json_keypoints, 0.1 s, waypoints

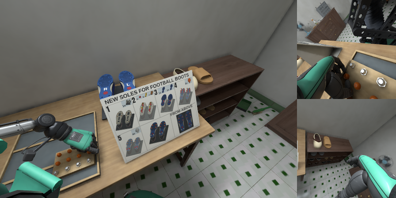R 480 -335 551, 0 0 -100, 100 0 0, 96, tips 15 -12 123, 21 106 124, 4 106 125, -13 107 122, -28 104 102. L 219 367 24, 0 0 -100, -20 98 0, 14, tips 17 -27 106, 17 -68 107, 7 -44 74, -10 -40 66, -21 -39 60. Base. Head 20 39. Camera 127 29 555, 66 27 -70, 34 -94 -4
{"right": {"points": [480.6, -335.1, 671.1, 422.1, -335.1, 551.4, 538.1, -334.8, 550.9], "thumb": [14.9, -12.0, 123.1], "index": [21.1, 105.6, 124.2], "middle": [4.0, 106.3, 125.3], "ring": [-12.5, 106.7, 121.6], "little": [-28.1, 104.4, 102.2]}, "left": {"points": [218.5, 366.7, 143.6, 215.2, 383.8, 23.7, 221.9, 350.5, 23.6], "thumb": [17.0, -26.6, 106.4], "index": [17.3, -67.8, 107.5], "middle": [6.5, -43.6, 74.1], "ring": [-9.6, -40.4, 65.6], "little": [-21.5, -39.0, 59.6]}, "base": [0.0, 0.0, 0.000], "head": [0.349, 0.681]}

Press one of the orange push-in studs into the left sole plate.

{"right": {"points": [480.2, -335.2, 671.7, 422.0, -335.2, 551.8, 538.0, -335.1, 551.7]}, "left": {"points": [218.6, 366.9, 143.3, 215.9, 381.1, 23.4, 221.4, 353.6, 23.3], "thumb": [17.0, -31.6, 106.4], "index": [17.3, -62.8, 107.5], "middle": [5.9, -43.7, 73.0], "ring": [-9.6, -40.4, 65.7], "little": [-21.0, -39.5, 58.3]}, "head": [0.344, 0.676]}
